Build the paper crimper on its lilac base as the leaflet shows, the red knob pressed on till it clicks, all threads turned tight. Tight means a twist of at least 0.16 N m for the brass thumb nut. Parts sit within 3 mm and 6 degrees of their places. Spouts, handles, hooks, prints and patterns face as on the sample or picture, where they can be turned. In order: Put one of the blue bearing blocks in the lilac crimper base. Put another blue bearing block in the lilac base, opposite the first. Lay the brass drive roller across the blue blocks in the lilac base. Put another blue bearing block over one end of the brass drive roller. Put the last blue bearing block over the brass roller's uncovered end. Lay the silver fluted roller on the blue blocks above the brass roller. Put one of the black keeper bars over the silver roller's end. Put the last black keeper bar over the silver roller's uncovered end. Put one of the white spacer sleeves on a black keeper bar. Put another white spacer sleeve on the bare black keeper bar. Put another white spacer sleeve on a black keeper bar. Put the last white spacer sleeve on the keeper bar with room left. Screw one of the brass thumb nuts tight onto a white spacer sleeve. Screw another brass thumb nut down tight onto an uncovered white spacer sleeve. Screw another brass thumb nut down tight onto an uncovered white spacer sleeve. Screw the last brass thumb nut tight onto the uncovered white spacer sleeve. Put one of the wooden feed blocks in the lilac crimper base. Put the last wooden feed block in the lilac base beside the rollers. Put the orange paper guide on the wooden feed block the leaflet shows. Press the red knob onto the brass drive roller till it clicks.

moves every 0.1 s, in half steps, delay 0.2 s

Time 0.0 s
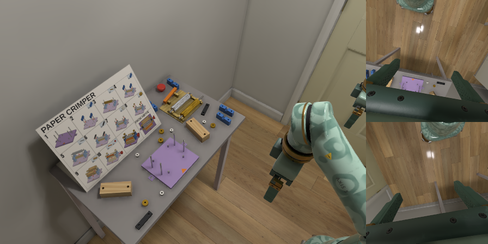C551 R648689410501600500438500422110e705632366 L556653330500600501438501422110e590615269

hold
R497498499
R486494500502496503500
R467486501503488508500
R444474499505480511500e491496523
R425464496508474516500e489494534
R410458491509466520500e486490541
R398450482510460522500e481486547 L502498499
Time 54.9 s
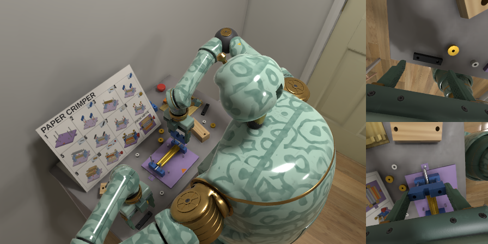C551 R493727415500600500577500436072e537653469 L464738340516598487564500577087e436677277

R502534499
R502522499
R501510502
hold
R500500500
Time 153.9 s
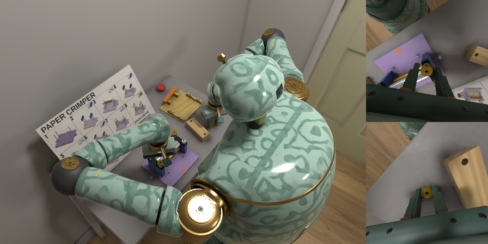C551 R532748446500600500406500465023e585660482 L478726383500600500406500465031e430649333

L500500500500388500500
L500500500500388500500e507476507
L500500500500392500500
L500498500500406500500
L502498499500430500478
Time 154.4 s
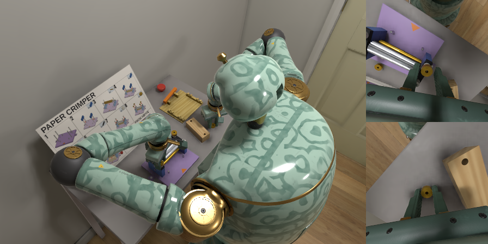C551 R532748446500600500406500465023e585660482 L477726383501600499479499402031e432642335

L503498501500482500500
L500498500500538500500
L500498500500578500500
L498498501500598500500e490532490
L500498500500606500500
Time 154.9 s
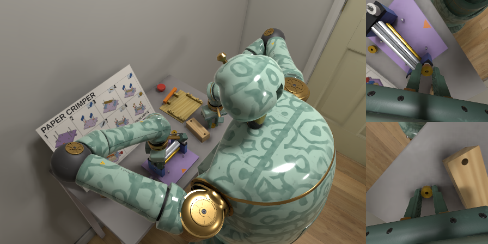C551 R532748446500600500406500465023e585660482 L477726383501600499481499402023e432641335

L500500500500608500500
L499500498500610500500
L499502498500610500500
L498502497500610500500
L498502497500608500500e493534490
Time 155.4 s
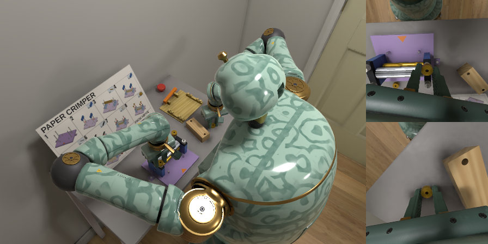C551 R532748446500600500406500465023e584660482 L477725384501600499409501460022e430649333

L495502496500608500500
L495500496501608502500
L494500499501608502500
L496500501501608502500
L496500501499608503500e498532497
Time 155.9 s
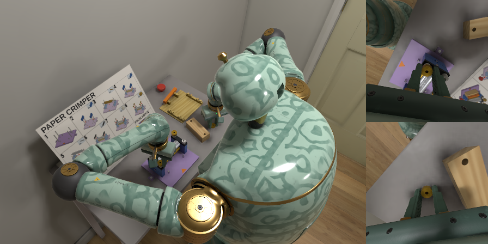C551 R532748446500600500406500465023e585660482 L477725383501600500414501552023e429656330

L496500501499608503500
L498500501500608500500
L500500500500608500500
L500500500500608500500
L502500499500608500500
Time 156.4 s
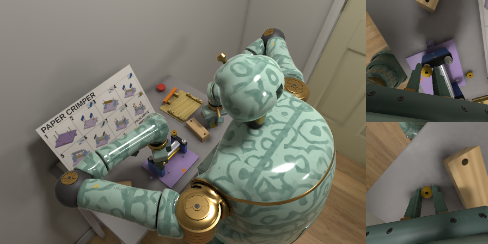C551 R532748446500600500406500465023e585660482 L476725383501600500494500600024e429664329

L502498499500608500500
L502498496500608500500e505534497
L502500496498608501500
L501500494498606501500
L498500494500592500500
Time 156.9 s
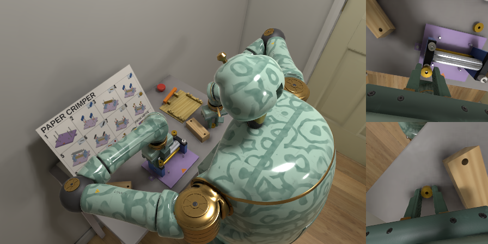C551 R532748446500600500406500465023e585660482 L477725384501600500572499569024e429670329

L497500495500574500500
L495502496498544501500
hold
hold
hold
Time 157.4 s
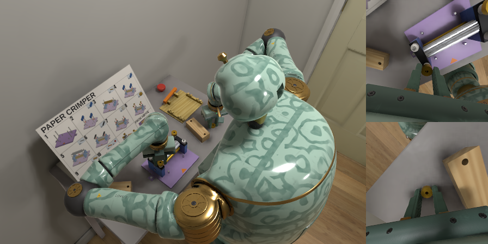C551 R532748446500600500406500465023e585660482 L477725384502600500599498514023e430675328

L494502499499534503500
L494502499499562503500
L494502499499550503500e503518498
hold
hold
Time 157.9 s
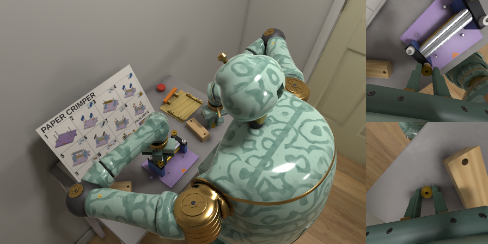C551 R532748446500600500406500465023e585660482 L478725384501600500599499485023e431677328

hold
L494502499500532500500
L494502499500560500500
L494502499499548503500
L494502502499520503500
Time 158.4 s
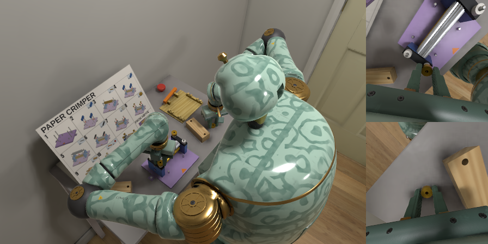C551 R532748446500600500406500465023e585660482 L478725384502600500595498469022e431679328

hold
L494502502501502502500
L494502502501506502500
L495502503501534502500
L495502503501560502500
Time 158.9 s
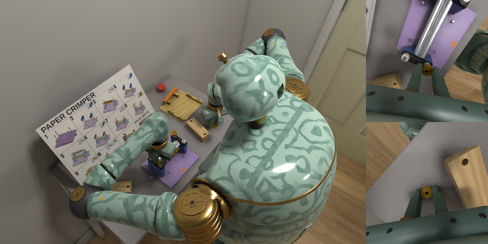C551 R532748446500600500406500465023e585660482 L478725384502600499589498455022e432680328

L495502503501548502500
L494502502
hold
hold
L494502502501502502510
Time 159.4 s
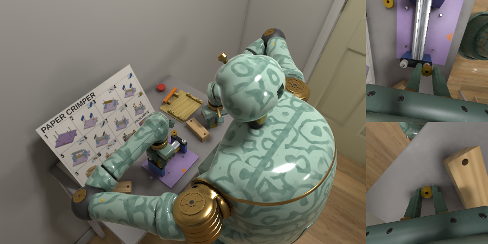C551 R532748446500600500406500465023e585660482 L478725384502600499573498432023e432682328

hold
hold
hold
R502490499 L500486500501494502500e499496503
R502466499 L497464499500488500500e492472506
R496448493500480500500 L491460497500466500500e487456499
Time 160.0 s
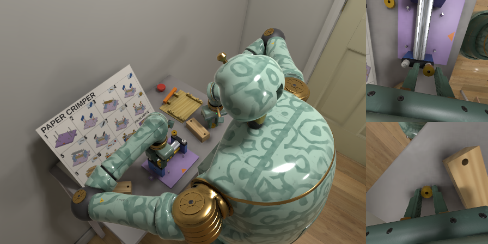C551 R532748446500600500406500465023e585660482 L477725384501600500573499431033e432682328

R488446486500446500500 L478478493500432500500e487460485
R481456479500418500500 L467496491500408500500e488470475
R478472479500406500500 L464504490500398500500e487474470
R477484477500400500500 L464504493500396500500e490474471
R477486477500398500500 L466502492500396500500e493476471
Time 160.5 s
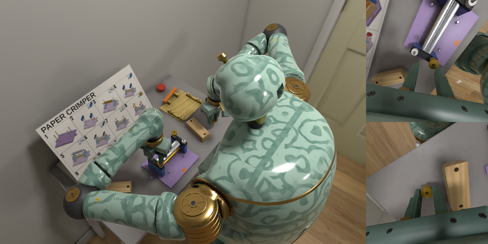C551 R529737443500600500429500429023e582654482 L472720383501600500597499477033e429673324

R479486476500398500500 L464504490500394500500
R479486476500398500500 L464504490500394500500
R479488476500398500500 L466504492500396500500
R479488476500400500500 L466502492500396500500
R479486476500400500500 L466504492500396500500
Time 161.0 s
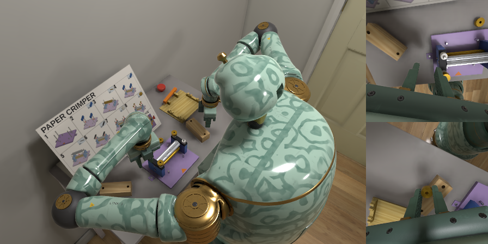C551 R523733437500600500513500401023e573653482 L462721381501600500575499567033e427667317

R479486476500398500500 L466504492500396500500
R477486477501398502500 L466502492498396501500
R479486476500398500500 L464502490498396501500
R479486476500398500500 L464504490500398500500
R479486476500398500500 L466504492500400500500
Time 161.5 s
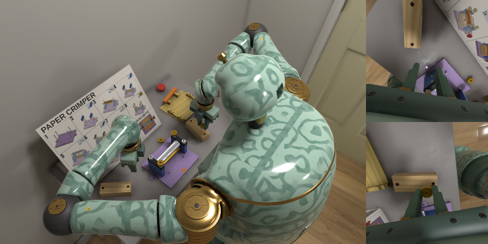C551 R517730431500600501587500450023e564654481 L453722379501600500490500599033e426661311

R477486477500398500500 L474502494500414500500
R479488476500398500500 L479500495500436500500
R479488476498398501500 L488500496500462500500
R479486476498398501500 L496500498500484500500
R477486477501398502500
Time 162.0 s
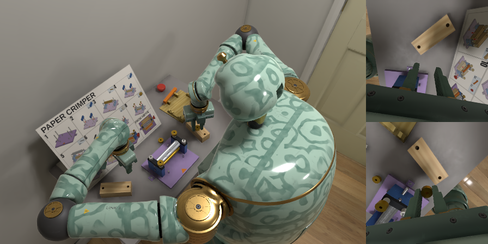C551 R512727425501600501595499531023e557655479 L446723378501600500427501569033e426658308

R479486476501398502500
R479486476500398500500
R479486476500398500500
R479486476500398500500
R479486476500398500500
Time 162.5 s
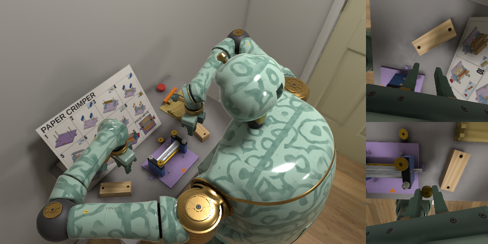C551 R505723419500600501524499597023e547658475 L445723377501600500423501563033e426658308

R479488476500402500500
R480488477501404502500
R482488481501418502500
R488492486500438500500
R492494491500462500500
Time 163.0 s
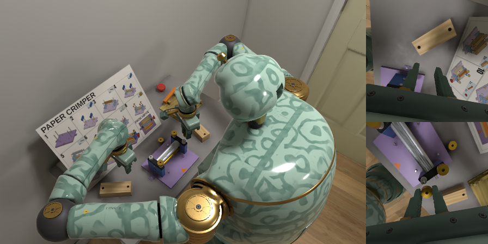C551 R500720413499600501440499580023e540662471 L445723378501600500423501564033e426658308

hold
hold
R503500501500500500500
hold
R502500499
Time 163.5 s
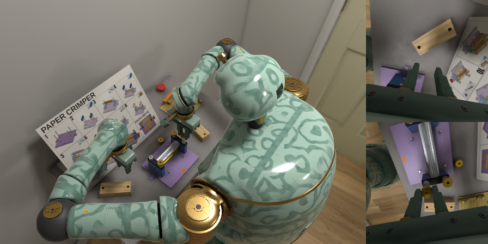C551 R498719411499600501423499564023e539663471 L446723378501600500423501564033e426658308

hold
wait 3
R502514499
R502528499499500498500
R502530499
R500522500
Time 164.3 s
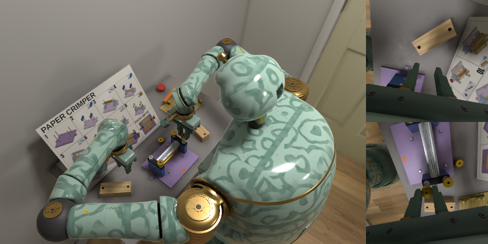C551 R498721411500600501423499564023e539666470 L446723377501600500423501564033e426658308

R502512499
R502504499
hold
hold
R502500499501528502500
